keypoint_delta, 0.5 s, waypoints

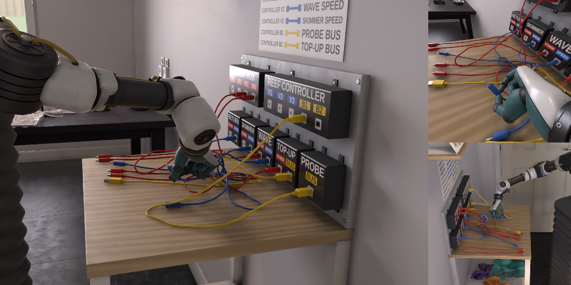R -77 335 926, -43 87 23, 46 0 89, 0, tips 17 35 107, 19 55 108, 6 45 63, -11 42 56, -22 42 51. Base. Camera 373, 0 26 97, 100 -1 0

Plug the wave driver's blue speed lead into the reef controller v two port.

R499512512494499458478499453t501507496i501493496m500500500r500500500l500500500
